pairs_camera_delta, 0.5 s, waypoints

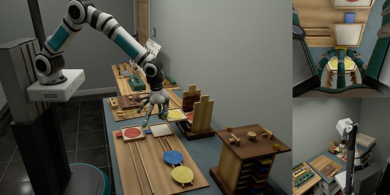R 72 89 1020, 16 87 46, 63 -45 64, 86, tips 0 -125 123, 111 -36 130, 14 16 146, 4 -6 134, -21 -9 147. Base. Camera 647, -1 -90 -44

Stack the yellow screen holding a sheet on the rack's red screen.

position x=+65 y=-8 z=+15 rotation rx=-0.6 ry=-0.1 rz=+0.1 grip=-14 thumb thumb_x=+0 thumb_y=+0 thumb_z=+0 index index_x=+0 index_y=+0 index_z=+0 middle middle_x=-11 middle_y=-9 middle_z=-7 ring ring_x=-2 ring_y=+2 ring_z=+3 little little_x=+13 little_y=+8 little_z=-7 | base forward=+0 left=+0 turn_left=+0.0
